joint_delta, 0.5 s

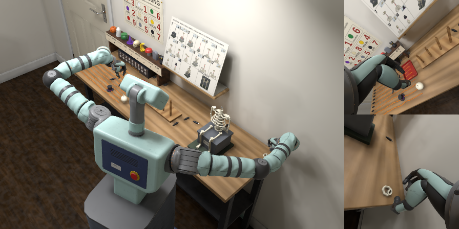R joints 50 71 -43 54 135 -68 -37, 570 -488 43, -3 5 -100, 81 58 0, 25, tips 13 13 91, 13 66 92, 5 37 62. L joints 86 108 -69 110 116 -64 34, 487 402 267, 0 0 -100, -99 17 0, 12, tips 12 -22 105, 13 -57 105, 6 -36 63. Torso joints 215. Base. Camera -728 -596 1409, 64 35 -68, 49 -87 1

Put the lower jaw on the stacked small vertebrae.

R466490502525474551490501t500500500i500500500m500500500 L500500500500500500500499t500500500i500500500m500500500 B500500500
